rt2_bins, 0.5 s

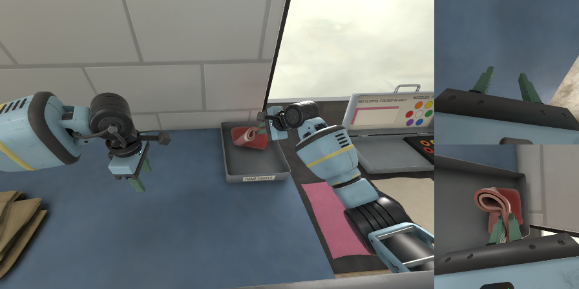R 681 -208 929, 58 33 -75, 77 10 63, 10. L 452 178 972, 0 0 -100, -100 6 0, 53. Base. Head -4 45. Camera 160 -6 1381, 71 -5 -71, -7 -100 0

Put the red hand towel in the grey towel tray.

0 119 128 119 132 125 120 243 128 128 128 128 128 128 132 128 128 128 128 128
